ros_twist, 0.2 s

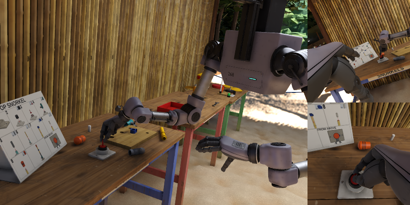R 558 -367 80, 44 23 -87, 21 -97 -14, 0, tips 15 38 124, 21 53 126, 5 45 62, -12 42 56, -28 41 50. L 390 182 202, 17 -64 -75, -52 59 -62, 96, tips 15 12 123, 26 -105 124, 5 -106 125, -16 -106 122, -40 -102 103. Base. Camera 1113 832 587, -55 -80 -22, -83 54 11

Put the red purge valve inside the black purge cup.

right_twist: {linear: {x: 0.001, y: 0.000, z: -0.035}, angular: {x: 0.00, y: 0.00, z: 0.00}}
right_gripper: {position: 0.000}
right_thumb: {thumb_x: 0.000, thumb_y: 0.000, thumb_z: 0.000}
right_index: {index_x: 0.000, index_y: 0.000, index_z: 0.000}
right_middle: {middle_x: 0.000, middle_y: 0.000, middle_z: 0.000}
right_ring: {ring_x: 0.000, ring_y: 0.000, ring_z: 0.000}
right_little: {little_x: 0.000, little_y: 0.000, little_z: 0.000}
left_twist: {linear: {x: 0.000, y: 0.000, z: 0.000}, angular: {x: 0.00, y: 0.00, z: 0.00}}
left_gripper: {position: 0.096}
left_thumb: {thumb_x: 0.000, thumb_y: 0.000, thumb_z: 0.000}
left_index: {index_x: 0.000, index_y: 0.000, index_z: 0.000}
left_middle: {middle_x: 0.000, middle_y: 0.000, middle_z: 0.000}
left_ring: {ring_x: 0.000, ring_y: 0.000, ring_z: 0.000}
left_little: {little_x: 0.000, little_y: 0.000, little_z: 0.000}
cmd_vel: {linear: {x: 0.000, y: 0.000}, angular: {z: 0.00}}
